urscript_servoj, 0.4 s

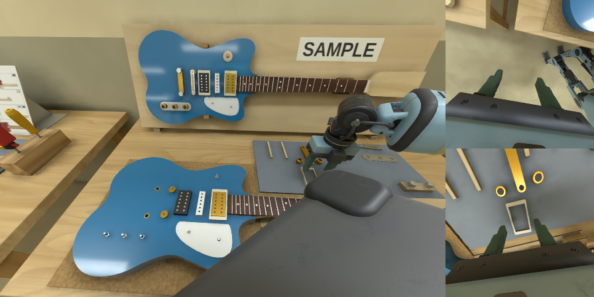R joints 100 108 -79 134 -90 83 -115, 279 -469 905, -1 0 -100, -62 -78 1, 57. L joints 127 85 -77 126 104 -107 8, 354 400 1031, 0 0 -100, -59 -81 0, 70. Torso joints 396. Base. Head -32 45. Camera 187 -43 1302, 60 -37 -71, -53 -85 0
servoj([1.7527, 1.8886, -1.3842, 2.3425, -1.5729, 1.4452, -2.0067]) # right
rq_move(123) # right
servoj([2.2141, 1.4753, -1.3516, 2.2046, 1.8148, -1.8703, 0.1335]) # left
rq_move(94) # left
set_torso([0.396])
set_base([0.000, 0.000, 0.0000])
set_head([-0.5574, 0.7852])

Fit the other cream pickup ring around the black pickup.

servoj([1.6845, 1.8677, -1.4687, 2.3326, -1.6680, 1.3255, -1.9867]) # right
rq_move(95) # left
set_base([0.000, 0.000, 0.0001])
set_head([-0.5546, 0.7852])
